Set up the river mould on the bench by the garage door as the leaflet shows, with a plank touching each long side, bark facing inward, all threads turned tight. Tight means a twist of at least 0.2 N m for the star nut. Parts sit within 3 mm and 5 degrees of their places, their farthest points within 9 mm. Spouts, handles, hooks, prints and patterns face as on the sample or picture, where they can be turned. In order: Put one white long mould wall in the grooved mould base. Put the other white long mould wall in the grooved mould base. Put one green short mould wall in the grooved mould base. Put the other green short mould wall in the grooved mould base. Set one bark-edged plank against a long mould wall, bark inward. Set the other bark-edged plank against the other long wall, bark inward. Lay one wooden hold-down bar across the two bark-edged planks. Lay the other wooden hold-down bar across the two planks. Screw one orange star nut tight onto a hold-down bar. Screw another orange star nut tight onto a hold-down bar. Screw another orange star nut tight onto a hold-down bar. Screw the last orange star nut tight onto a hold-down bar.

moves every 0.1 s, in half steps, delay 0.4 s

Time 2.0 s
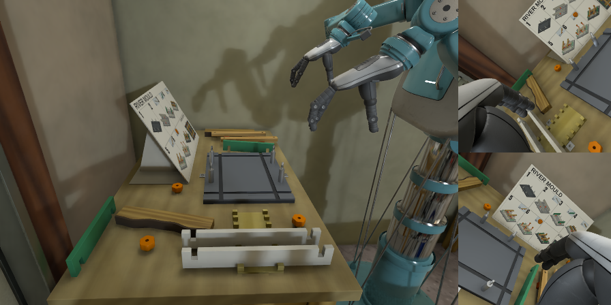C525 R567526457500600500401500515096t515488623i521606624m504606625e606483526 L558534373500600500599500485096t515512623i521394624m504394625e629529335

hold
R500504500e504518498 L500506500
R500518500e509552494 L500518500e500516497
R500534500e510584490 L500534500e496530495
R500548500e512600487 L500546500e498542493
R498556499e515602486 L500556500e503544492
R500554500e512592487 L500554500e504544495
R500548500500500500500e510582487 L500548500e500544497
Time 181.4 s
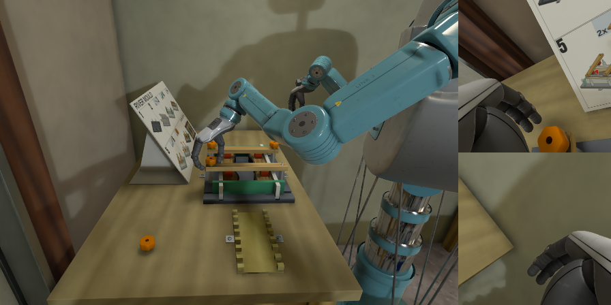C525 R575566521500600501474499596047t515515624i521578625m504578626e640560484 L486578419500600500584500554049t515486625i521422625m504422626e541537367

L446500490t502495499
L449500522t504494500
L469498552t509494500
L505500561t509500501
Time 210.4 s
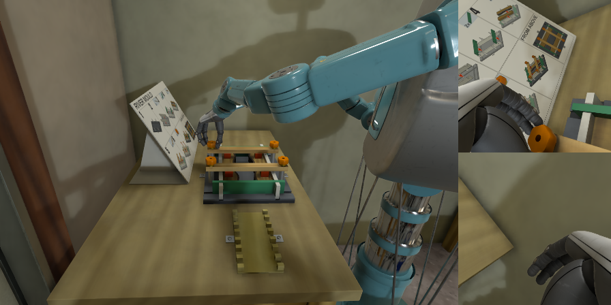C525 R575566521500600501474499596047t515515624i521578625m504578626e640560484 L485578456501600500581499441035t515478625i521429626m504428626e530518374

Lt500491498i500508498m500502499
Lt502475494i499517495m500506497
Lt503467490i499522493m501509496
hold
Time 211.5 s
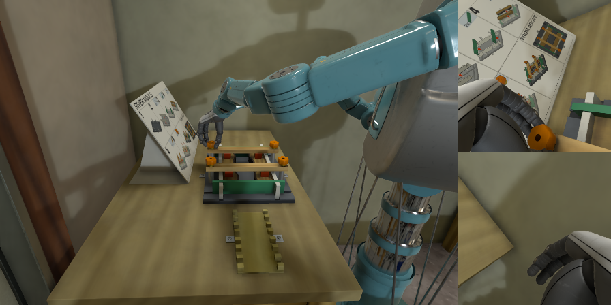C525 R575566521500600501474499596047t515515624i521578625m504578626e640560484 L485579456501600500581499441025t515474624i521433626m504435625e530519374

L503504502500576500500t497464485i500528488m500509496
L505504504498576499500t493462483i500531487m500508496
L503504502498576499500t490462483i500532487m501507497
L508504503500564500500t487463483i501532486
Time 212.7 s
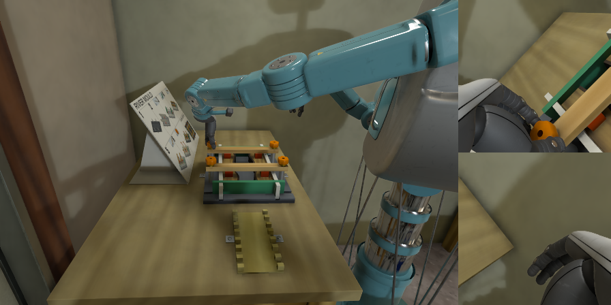C525 R574566521500600501474499596047t515515624i521578625m504578626e640560484 L484579456499600500497500400019t531470623i520432626m503442623e531514385

L512490501500504497500t499502500i501499500m500498500
L510482503t499503500i501499500m500498500
L510468503t499503500i501499500m500498499
L517446490501498498500t494508501i501494499m501489500
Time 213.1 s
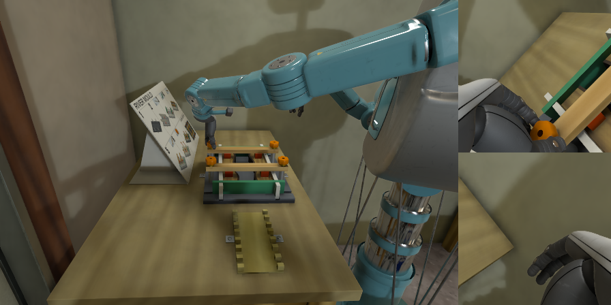C525 R574566521500600501474499596047t515515624i521578625m504578626e640560484 L484579456499600499496499400022t533471623i519429626m503440624e531514384

L525430469500492500500t489513501i501489499m502484499
L532438439500484500500t488517501i501485499m501479501e476478375
L540452425501478498500t490518500i501485500m501480501
L547460420500476497500t494518500i501484500m500482501
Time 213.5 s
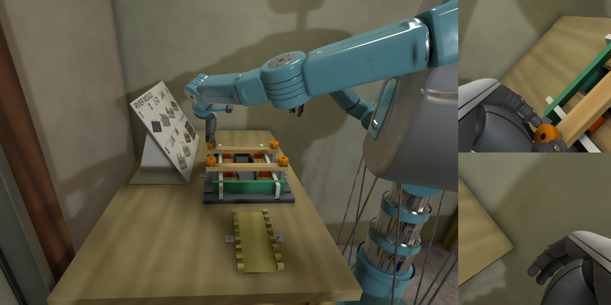C525 R575566521500600501474499596047t515515624i521578625m504578626e640560484 L486573456500600500496500400030t530475623i520426626m503435624e529513380

L547462423500476497500t496518499i500487500m500483500
L538468439498480499500t498514499i500492500m500487500
L524480458498486499500i500495500
L511490481
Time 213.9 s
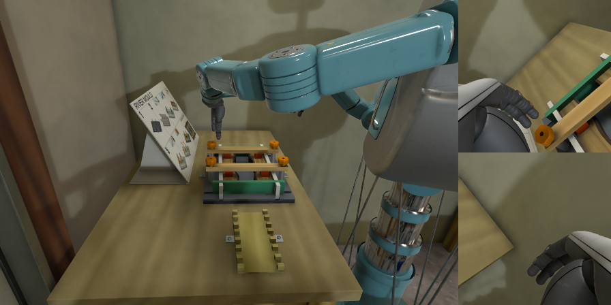C525 R574566521500600501474499596047t515515624i521578625m504578626e640560484 L494561441500600500511500401073t517496625i521407626m504410625e526509353

L505496494
hold
hold
hold
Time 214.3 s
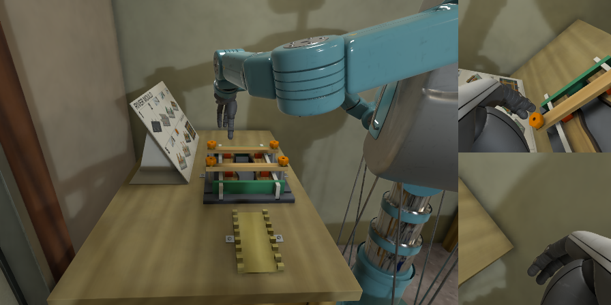C525 R575566521500600501474499596047t515515624i521578625m504578626e640560484 L499557432500600500521500402096t515510624i521397625m504397625e528506341

hold
hold
hold
hold
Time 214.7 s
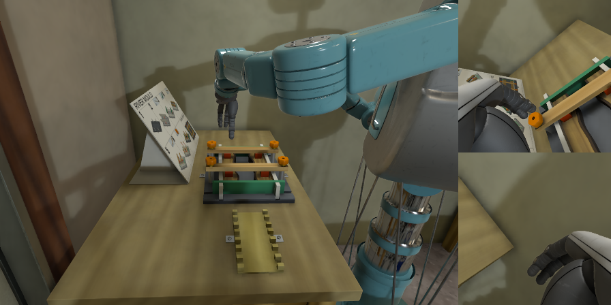C525 R575566521500600501474499596047t515515624i521578625m504578626e640560484 L499556432500600499521499402096t515510624i521399626m504397625e528506341

hold
hold
hold
hold
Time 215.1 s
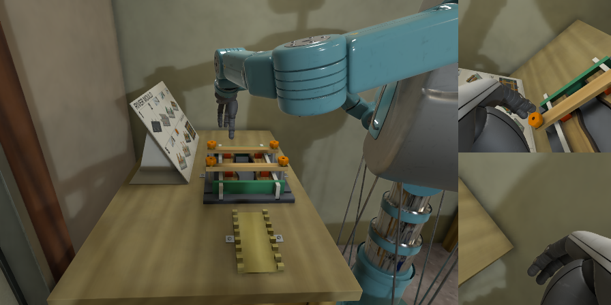C525 R575566521500600501474499596047t515515624i521578625m504578626e640560484 L499556432500600499521499402096t515510624i521399626m504397625e528506341

done
